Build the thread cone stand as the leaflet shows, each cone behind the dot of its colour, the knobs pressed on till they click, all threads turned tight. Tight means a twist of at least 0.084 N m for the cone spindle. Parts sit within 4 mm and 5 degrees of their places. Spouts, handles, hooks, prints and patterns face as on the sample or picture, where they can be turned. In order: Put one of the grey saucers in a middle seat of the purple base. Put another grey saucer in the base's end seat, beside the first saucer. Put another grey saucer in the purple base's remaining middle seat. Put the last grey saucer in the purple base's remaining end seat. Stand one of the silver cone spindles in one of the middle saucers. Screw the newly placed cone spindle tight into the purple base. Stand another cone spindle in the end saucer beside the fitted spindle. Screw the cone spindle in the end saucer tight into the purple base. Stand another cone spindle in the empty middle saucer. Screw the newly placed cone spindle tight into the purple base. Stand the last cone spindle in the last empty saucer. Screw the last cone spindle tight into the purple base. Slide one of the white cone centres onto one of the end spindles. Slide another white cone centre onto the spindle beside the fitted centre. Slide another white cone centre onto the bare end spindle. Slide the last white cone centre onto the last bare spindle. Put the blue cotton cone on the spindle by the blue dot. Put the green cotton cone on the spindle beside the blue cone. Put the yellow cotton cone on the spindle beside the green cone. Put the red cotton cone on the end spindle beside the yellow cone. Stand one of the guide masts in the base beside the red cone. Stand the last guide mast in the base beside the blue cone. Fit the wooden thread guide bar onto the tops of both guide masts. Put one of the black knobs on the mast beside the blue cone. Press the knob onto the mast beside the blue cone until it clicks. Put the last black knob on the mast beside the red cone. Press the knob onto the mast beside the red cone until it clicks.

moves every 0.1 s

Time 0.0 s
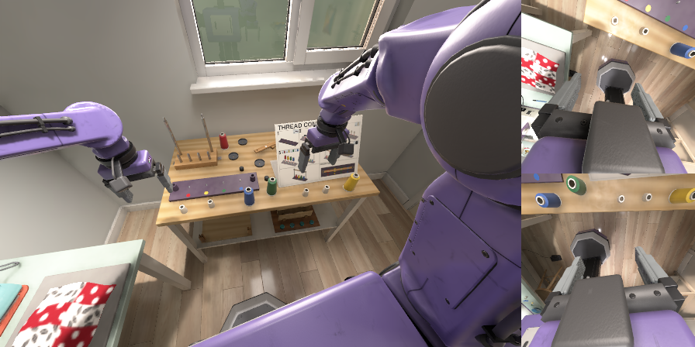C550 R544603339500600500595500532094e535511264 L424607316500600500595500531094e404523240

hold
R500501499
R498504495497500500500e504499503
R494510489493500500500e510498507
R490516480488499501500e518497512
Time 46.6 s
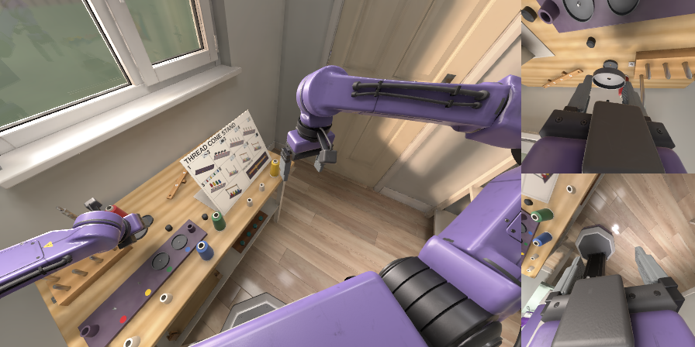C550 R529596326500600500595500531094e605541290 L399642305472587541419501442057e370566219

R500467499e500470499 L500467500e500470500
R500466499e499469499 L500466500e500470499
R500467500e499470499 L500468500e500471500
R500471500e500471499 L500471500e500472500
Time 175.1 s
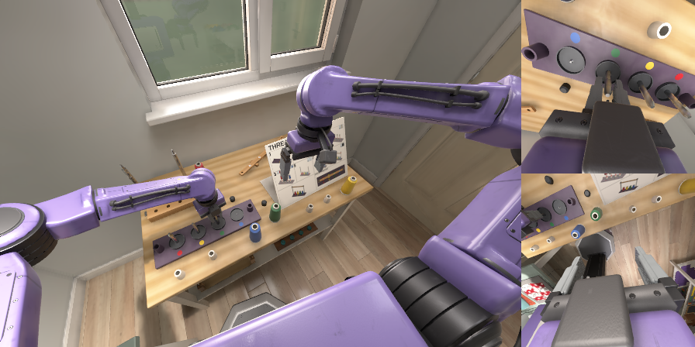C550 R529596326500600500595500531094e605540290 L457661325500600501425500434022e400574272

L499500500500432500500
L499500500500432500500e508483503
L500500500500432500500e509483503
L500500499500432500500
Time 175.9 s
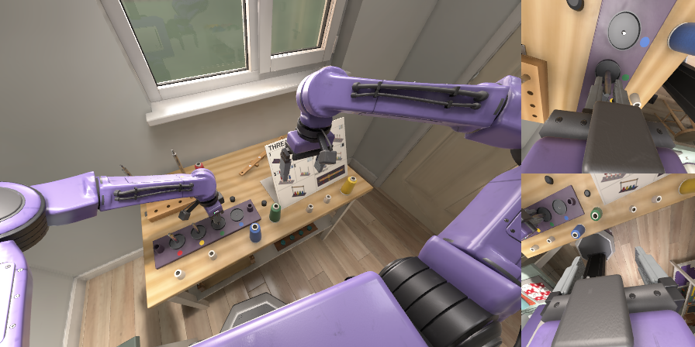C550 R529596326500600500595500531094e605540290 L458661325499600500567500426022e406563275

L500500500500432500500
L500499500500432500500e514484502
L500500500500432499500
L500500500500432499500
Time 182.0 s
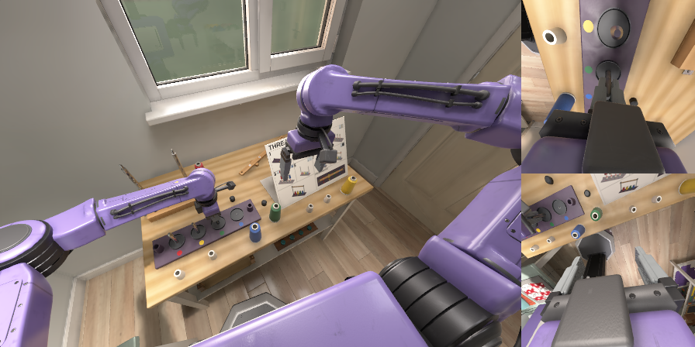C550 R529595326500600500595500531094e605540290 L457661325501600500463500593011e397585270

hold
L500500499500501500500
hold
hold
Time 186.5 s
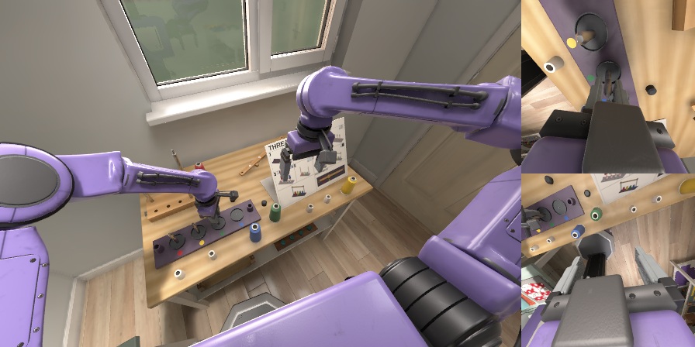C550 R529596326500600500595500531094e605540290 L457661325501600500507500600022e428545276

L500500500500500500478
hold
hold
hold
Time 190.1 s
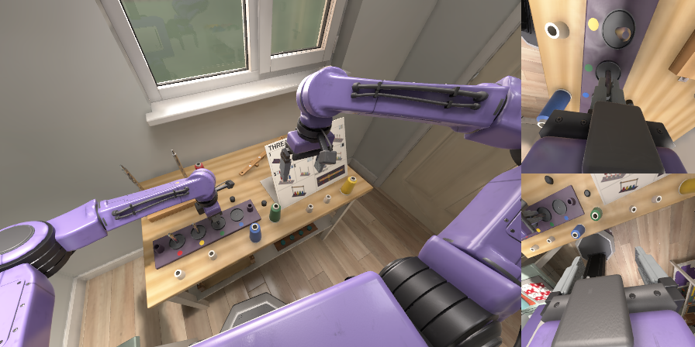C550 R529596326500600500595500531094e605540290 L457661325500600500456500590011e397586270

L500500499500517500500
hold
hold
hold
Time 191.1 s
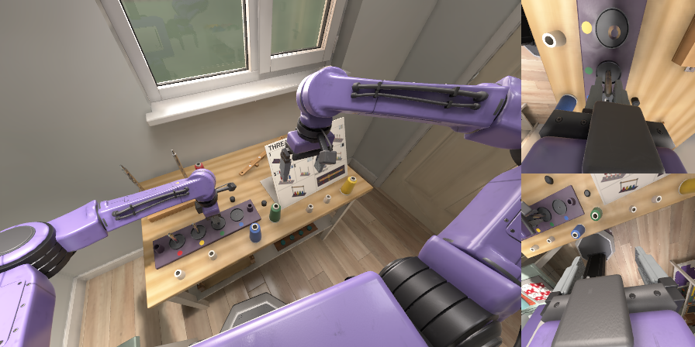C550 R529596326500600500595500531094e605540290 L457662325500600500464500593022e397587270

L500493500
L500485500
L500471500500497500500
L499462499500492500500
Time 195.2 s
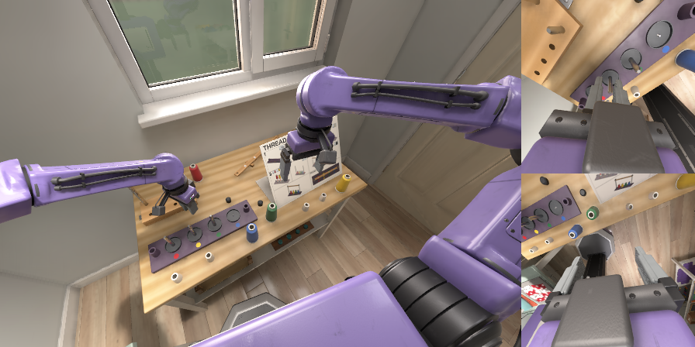C550 R529596326500600500595500531094e604540292 L438646325500600500589500455022e400548262

R503500500 L503499500 B500500446
B500500449
B500500461
B500500480
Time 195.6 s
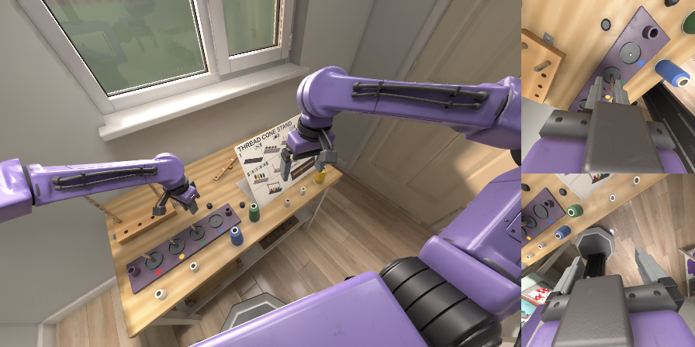C550 R529596326500600500595500531094e604540291 L438645325499600500589500455022e399548263

hold
R497500500 L497500500
L498500500
hold
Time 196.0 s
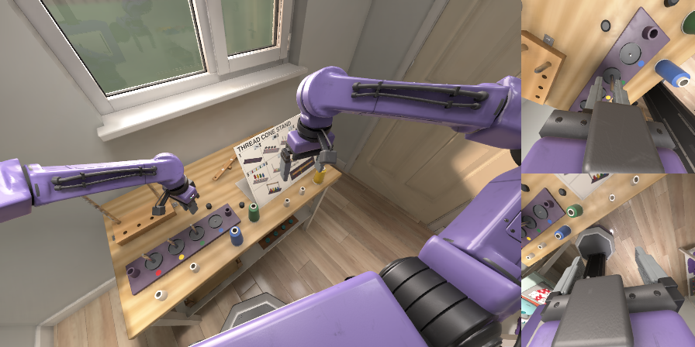C550 R529596326500600500595500531094e605540290 L438645325500600500589500455022e400548264

hold
hold
hold
hold
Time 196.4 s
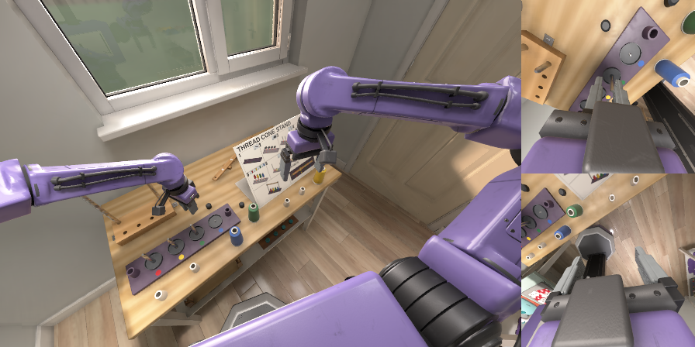C550 R529596326500600500595500531094e605540290 L438645325500600500589500455022e400548264

R500496500e500497500 L500496500e500497500
R500489500e500490500 L500489500e500490500
R500480500e500481500 L500480500e500481500
R500472499e500474499 L500472500e500473499
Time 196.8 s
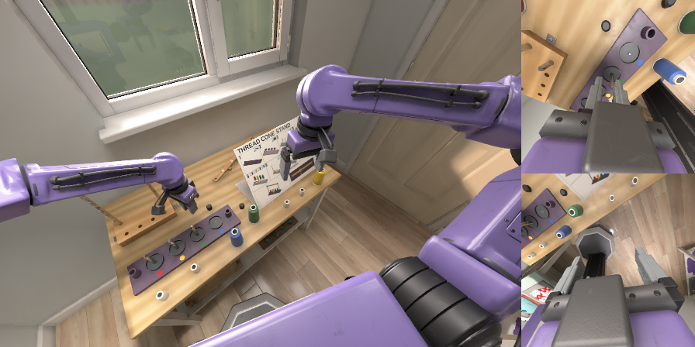C550 R529595326500600500595500531094e605541290 L438645325500600500589500455022e400548264

R500468499e499470498 L500468499e500470499
R500468500e499470499 L500468499e500470499
R500470500e500471499 L500470500e500471499
R500473500e500473500 L500473500e500473500
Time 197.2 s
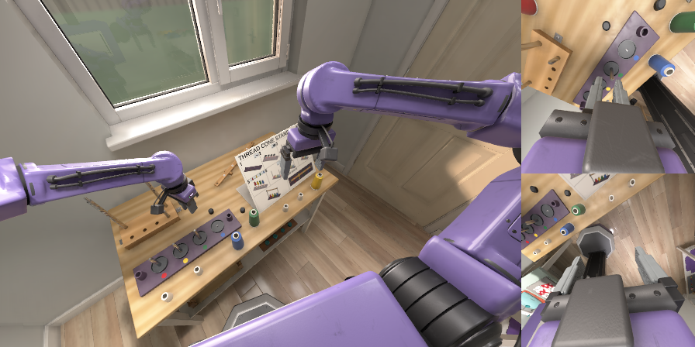C550 R529594326500600500595500531094e605540290 L438643325500600500589500455022e400548263

R500475500e500474500 L500475500e500474501
R500480500e501476502 L500480500e500477502
R500487500e501483502 L500487500e500484502
hold
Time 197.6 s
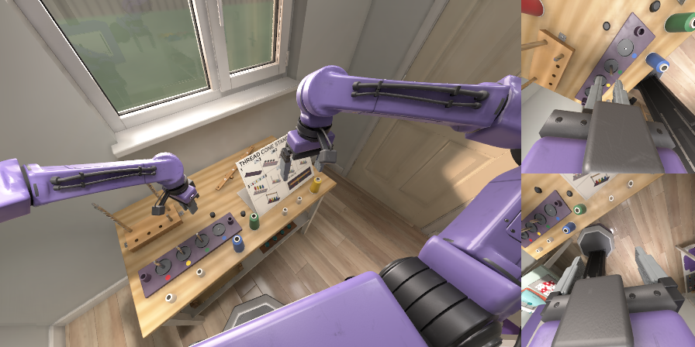C550 R529596326500600500595500531094e605540290 L438645325500600500589500455022e400548264

hold
hold
L496500501500496500510
L491499502500490500500
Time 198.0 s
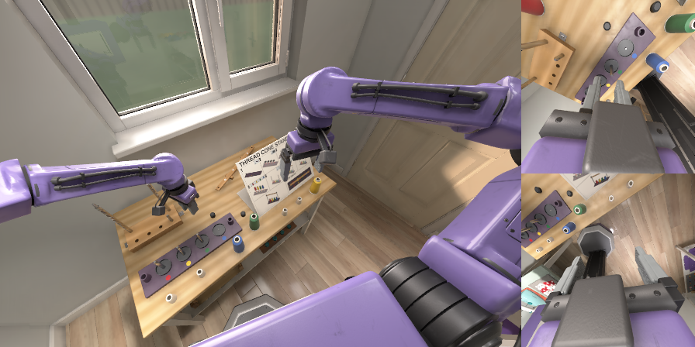C550 R529596326500600500595500531094e605540290 L437645325500600500590500457032e400548264

L482499505500479500500
L474499508500469500500
L467500510500460500500e498497496
L463500511500456500500
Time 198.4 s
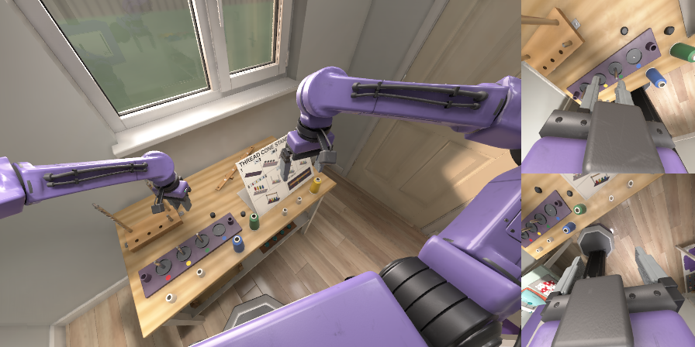C550 R529596326500600500595500531094e605540290 L430645328500600500599500485032e400546263

L463500511500456500500
L467499510500461500500
L476499507500471500500
L484500505500480500500
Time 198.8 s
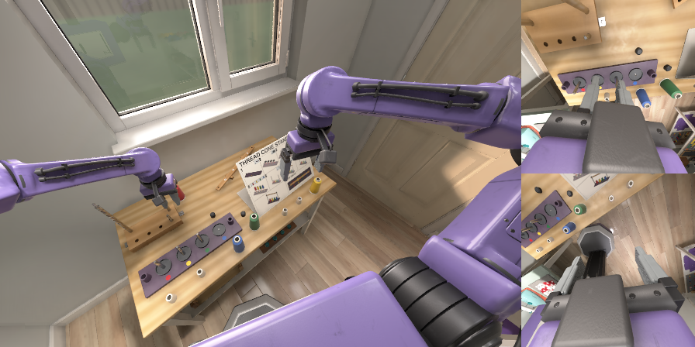C550 R529596326500600500595500531094e605540290 L419645331500600499594500534032e400546263

L487501504500484500500
L485503504500482500500e499503501
L478511506500474501500e499507504
L472522508500466500500
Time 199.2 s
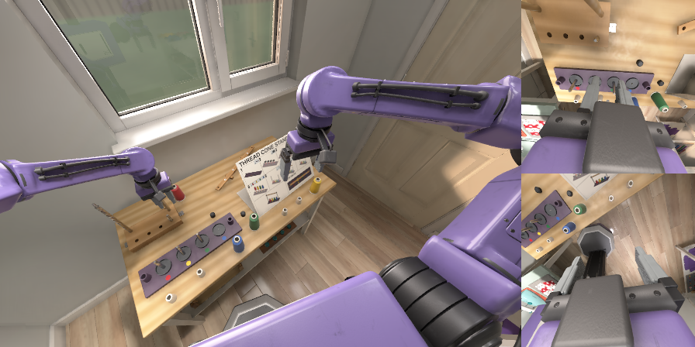C550 R529596326500600500595500531094e605540290 L413647333500600499583500556032e399546263

L468538510500463500500
L468550510501463500500
L472556509501467501500
L475553507501471501500
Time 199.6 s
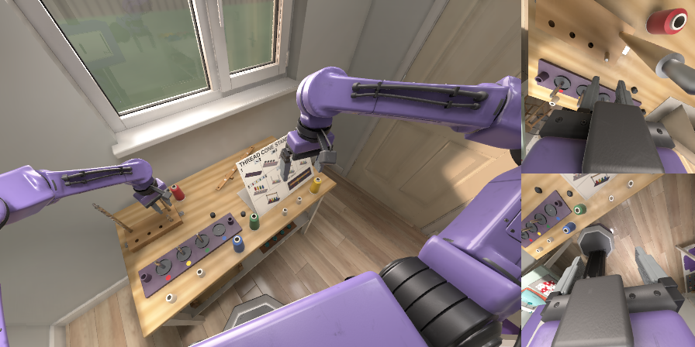C550 R529596326500600500595500531094e605540290 L403663336500600500553500585032e401555269

L482542505500478500500
L488529503500485500500e500524506
L493516502501492500500
hold
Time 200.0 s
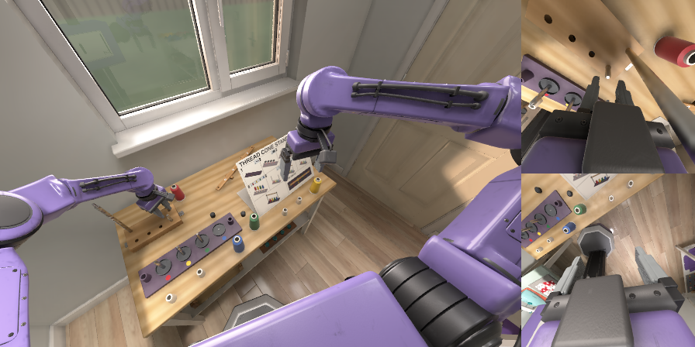C550 R529596326500600500595500531094e605540290 L399673337501600500538500593032e401564272

hold
hold
hold
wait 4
L501505500
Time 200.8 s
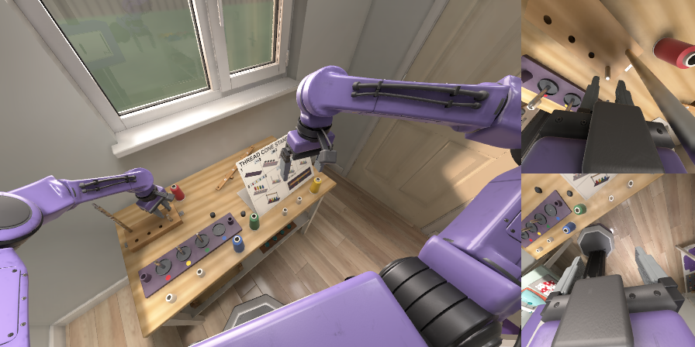C550 R529596326500600500595500531094e605540290 L398673337500600500538500593032e401565272

L501512499499500501500
L501523499
L500531499
L500530500
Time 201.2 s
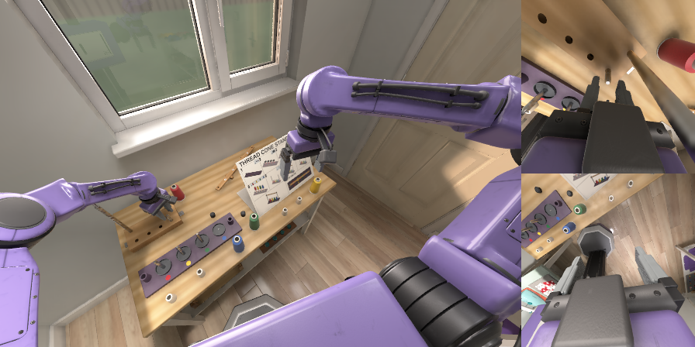C550 R529596326500600500595500531094e605540290 L399679337500600499537501593032e402569274

L500523500
L500513500
hold
hold
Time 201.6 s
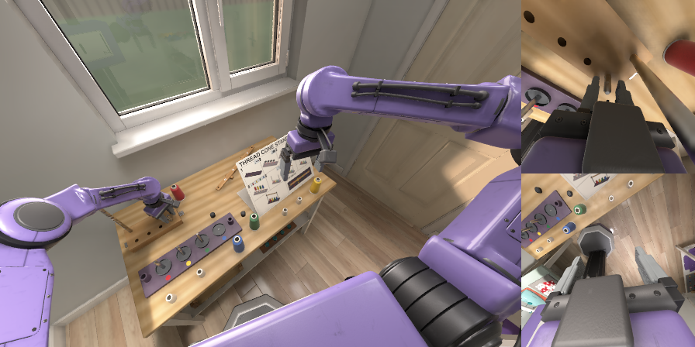C550 R529596326500600500595500531094e605540290 L399685337500600499538501593032e403574275

hold
L500500500500500500468
hold
hold
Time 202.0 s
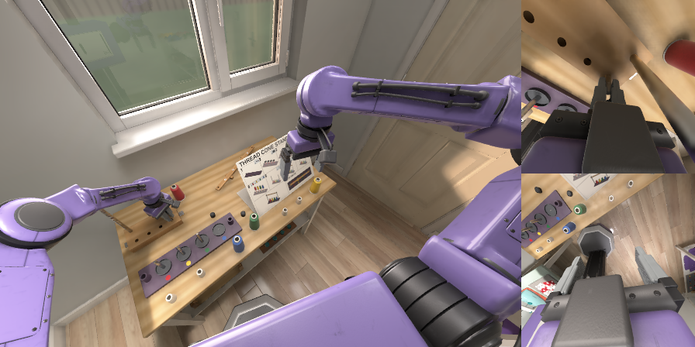C550 R529596326500600500595500531094e605540290 L399685337500600499538501593011e403574275

hold
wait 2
L500494500
L500487500
L501473499
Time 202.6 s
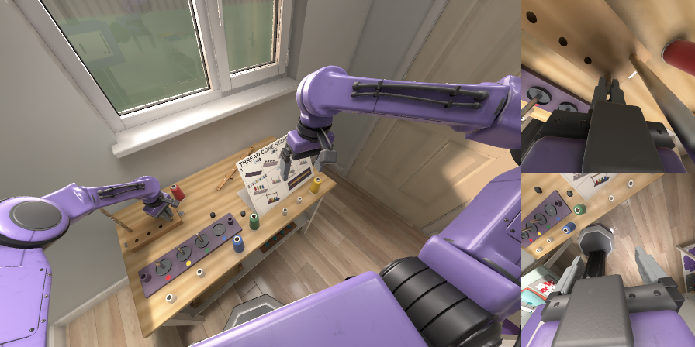C550 R529596326500600500595500531094e605540290 L399683337500600499538501593011e403573275

L506464498
L522463496e501465493
L540469493500501500500
L554478490500502500500
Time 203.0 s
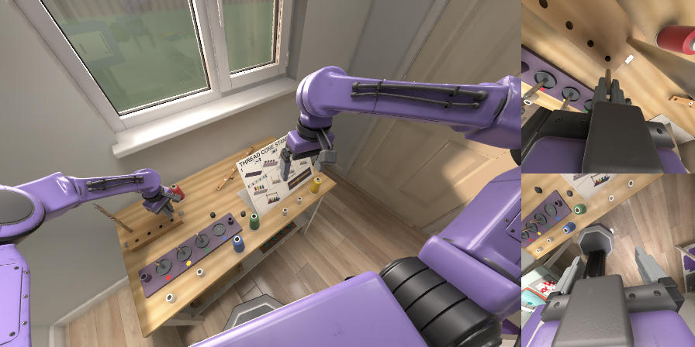C550 R529596326500600500595500531094e605540291 L407672336499600500538500593011e404562273

L560484489
L556490489
L547494491499501499500
L532498493500501499500
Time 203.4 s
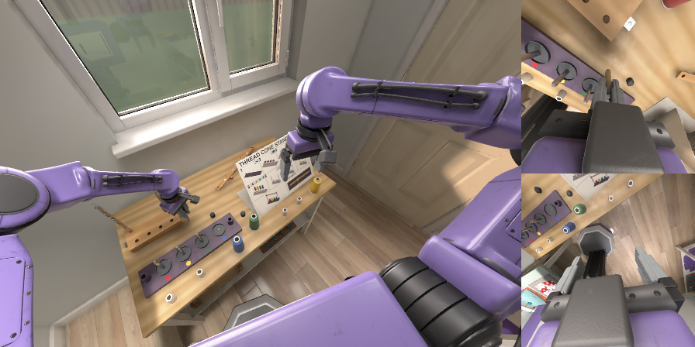C550 R529596326500600500595500531094e605540290 L424668332499600500539501592011e412554275

L522499495
L520500496500501500500
L525501496e512498504
L538506493500502500500
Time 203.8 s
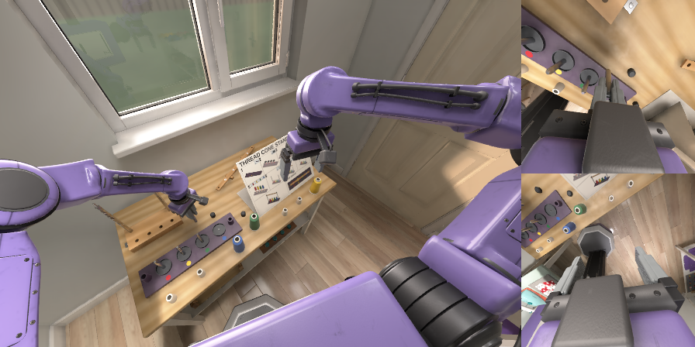C550 R529596326500600500595500531094e605540290 L433668331500600500540500591011e417552276

L548510491
L553515490500502500500
L550517491
L539515492
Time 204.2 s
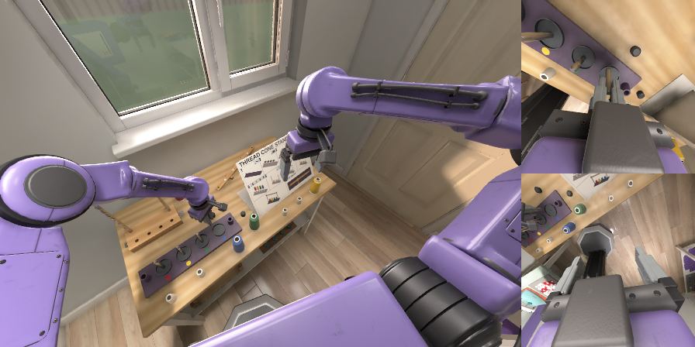C550 R529596326500600500595500531094e605540290 L449673328499600500542501591011e426553279

L527511495500501499500
L514506497
hold
L502501499500500500500
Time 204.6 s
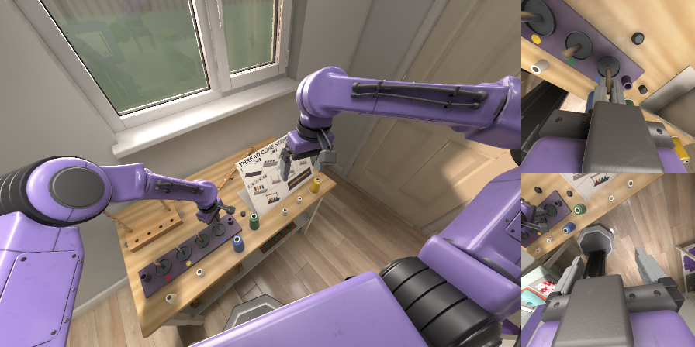C550 R529596326500600500595500531094e605540290 L454676327500600500543500590011e431554280

hold
hold
hold
hold
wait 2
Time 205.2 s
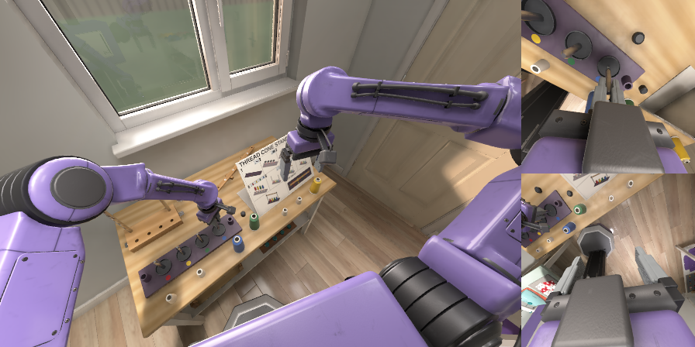C550 R529596326500600500595500531094e605540290 L454676327500600500543500590011e432554281

L499503500
L498507500
L498510500
L499512501501500500500
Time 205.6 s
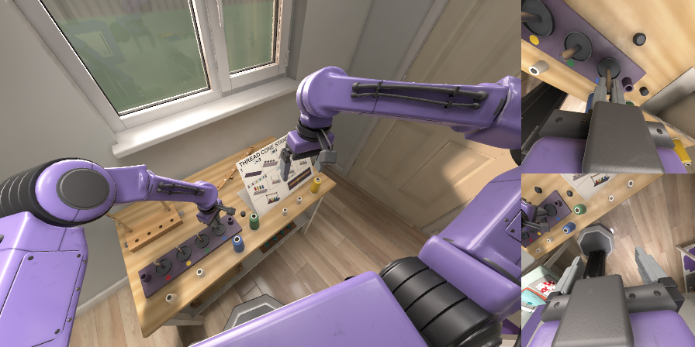C550 R529596326500600500595500531094e605540290 L454678327500600500543501590011e432556281

L499511501e498508502
L500510500
hold
hold
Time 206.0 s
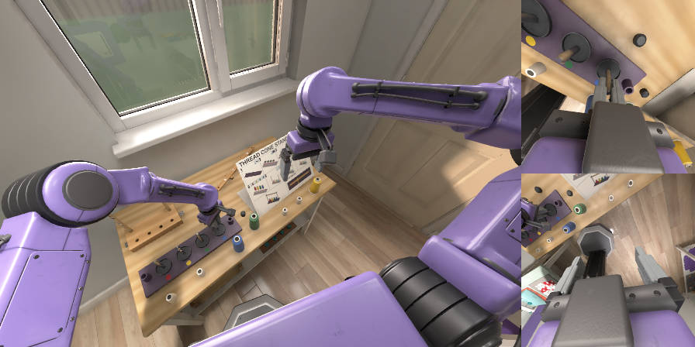C550 R529596326500600500595500531094e605540291 L454680328499600501543500590011e431558282

hold
hold
L500501500
L500495500
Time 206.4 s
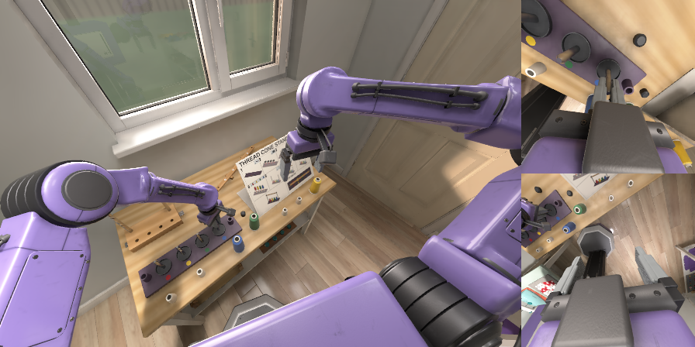C550 R529596326500600500595500531094e605540291 L454679327500600500543500590011e431558282

L500490500
L500485500
L500488499
L500493499
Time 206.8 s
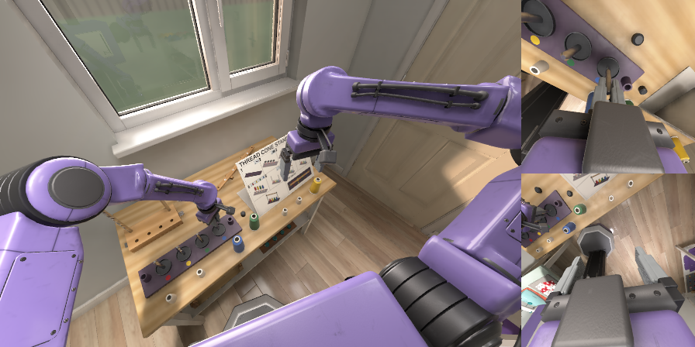C550 R529596326500600500595500531094e605540290 L454676327500600501543500590011e431554281

hold
hold
hold
hold
hold
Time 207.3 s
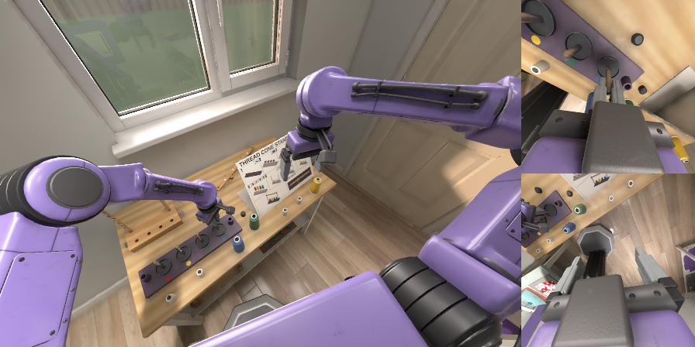C550 R529596326500600500595500531094e605540290 L454675327500600500543500590011e431554280

hold
hold
hold
L500503500
L500507499
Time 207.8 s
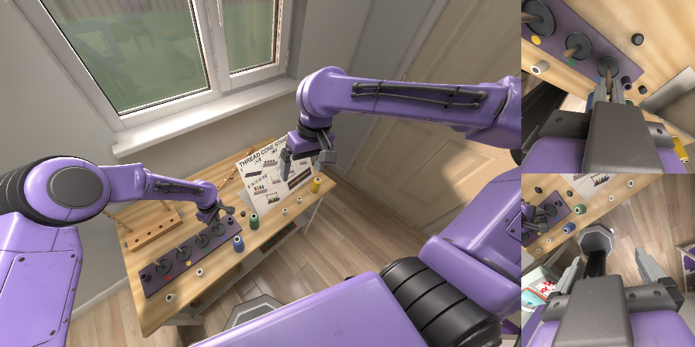C550 R529596326500600500595500531094e605540290 L454676327500600500543500590011e431554280

L500511499499500499500
L500513499
L500512500
L500510500
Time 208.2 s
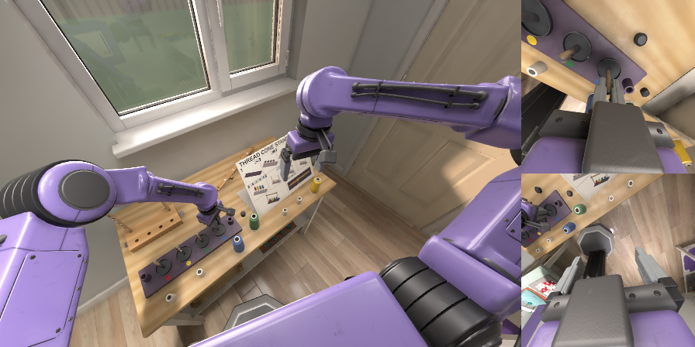C550 R529596326500600500595500531094e605540290 L454680327501600499543500590011e431558281

L500506500
hold
hold
hold
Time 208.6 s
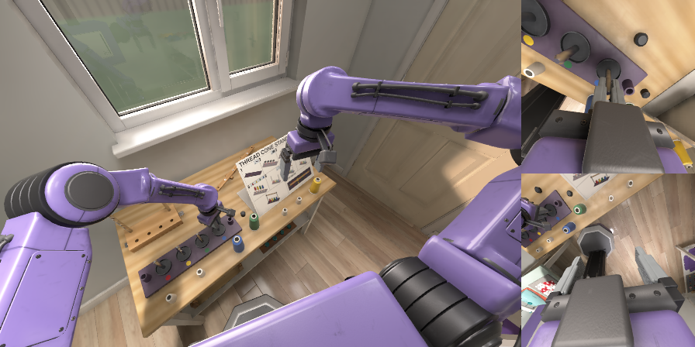C550 R529596326500600500595500531094e605540291 L454681327501600500543500590011e431559282

hold
L500502499500523501500
L500502499500546501500e483508499
L499502499500563500500
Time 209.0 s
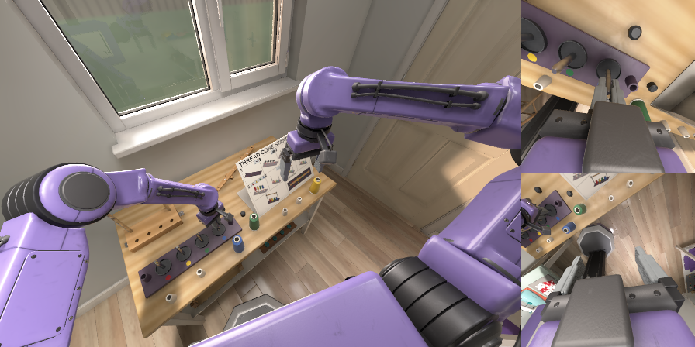C550 R529596326500600500595500531094e605540290 L454681327500600500568500574011e429559282

L499502499500569500500
L500502500500571500500
L500502500500571500500e475517497
L500502500500571500500
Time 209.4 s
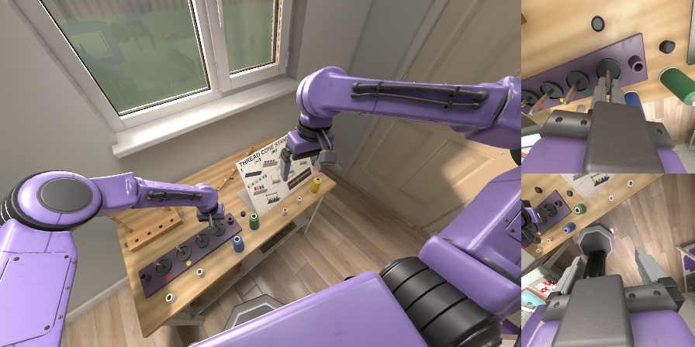C550 R529596326500600500595500531094e605540291 L454681327500600500600500502011e421564281

L500502500500571500500
L500502500500572500500e478519495
L500502500500572500500
L501502500500572500500
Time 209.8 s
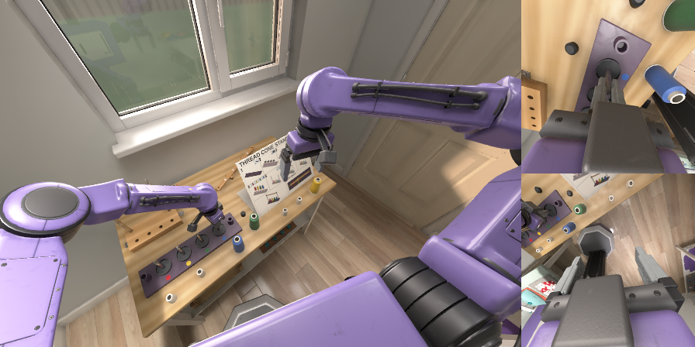C550 R529596326500600500595500531094e605540290 L454681327499600500570500428011e414569280

L501502500500572500500e484518495
L501502499500571500500
L501502499500571500500
L501502499500571500500e488516495
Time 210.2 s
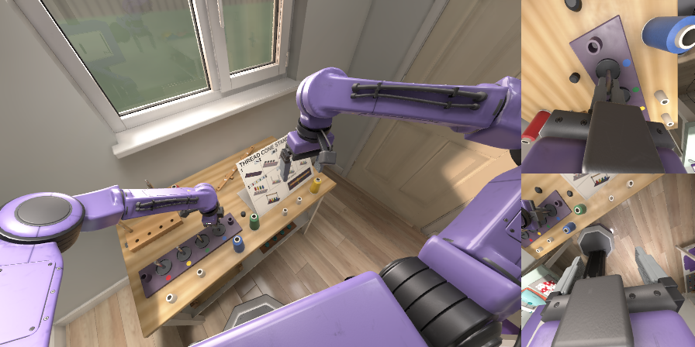C550 R529596326500600500595500531094e605540290 L454681327500600500495500400011e409574278

L501502499500572500500
L501502499500572500500e489517496
L501502499500572500500
L501502499500572500500e490517494
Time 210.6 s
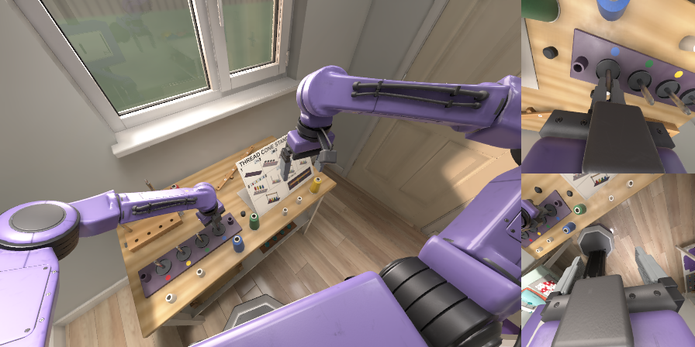C550 R529596326500600500595500531094e605540290 L454680327500600501423500436011e406579276

L501502498500572500500
L501502498500572500500
L501502498500571500500e494514495
L501502498500571500500
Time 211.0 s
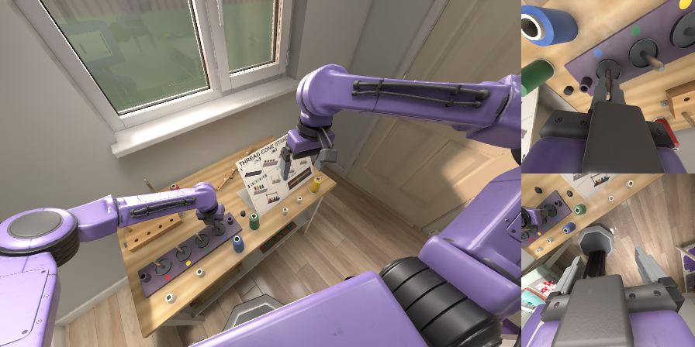C550 R529596326500600500595500531094e605540290 L454681327500600500401500512011e403583275

L500502498500571500500e494514495
L500502498500572500500
L500502498500568500500e495513495
L500502498500549500500
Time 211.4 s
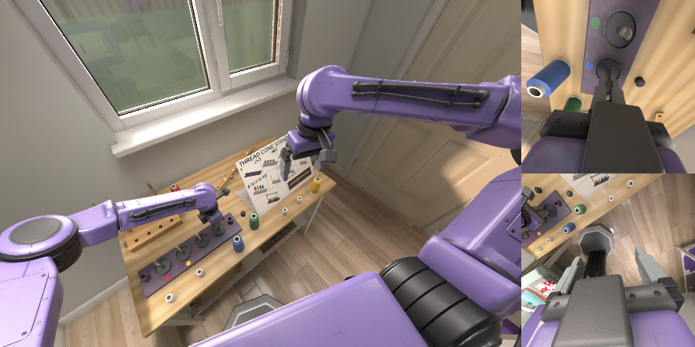C550 R529596326500600500595500531094e605540290 L454681327500600500439500580011e401587273

L500502499500527500500
hold
hold
hold
hold
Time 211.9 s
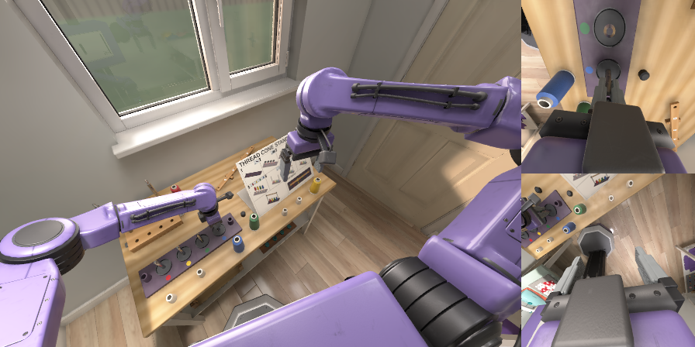C550 R529596326500600500595500531094e605540291 L454681327500600500452500588011e401589273

L500502499500500500511
hold
L500501499
hold
